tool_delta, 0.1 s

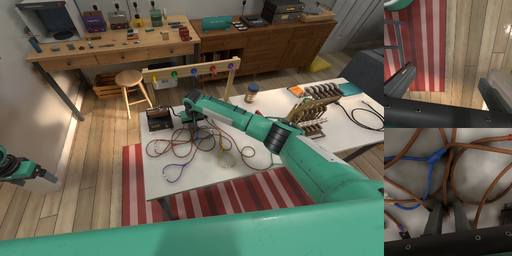R 0 679 538, -3 100 8, -96 -1 -26, 19. L -592 616 219, 0 100 0, -99 0 -10, 110. Base. Head -6 52. Camera 691, 0 79 61, 100 0 0

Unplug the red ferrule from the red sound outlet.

R500497503500500500509 L500500500500500500500 B500500500 E501501
